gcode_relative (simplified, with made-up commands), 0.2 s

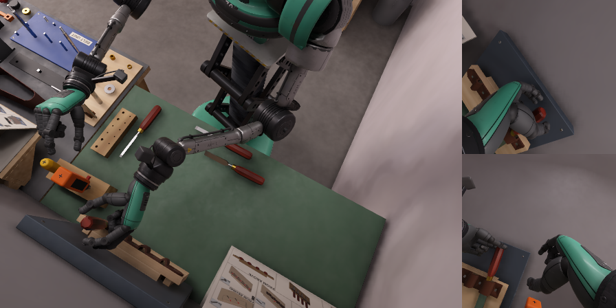R 640 11 1144, 65 61 -45, 48 13 87, 37, tips 15 12 124, 15 82 125, 6 44 74, -10 40 66, -22 39 60. L 703 188 1143, 87 -48 -9, -46 -88 12, 48, tips 15 -15 125, 24 -78 126, 6 -78 125, -10 -40 66, -21 -39 60. Base. Camera 545 414 1732, -26 -21 -94, -70 71 4

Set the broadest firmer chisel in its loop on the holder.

T1 G91 G1 X0.0 Y0.0 Z0.0 A0.0 B0.0 C0.0 S36.0
T2 G91 G1 X0.0 Y-3.1 Z-20.6 A0.0 B0.0 C0.0 S48.0
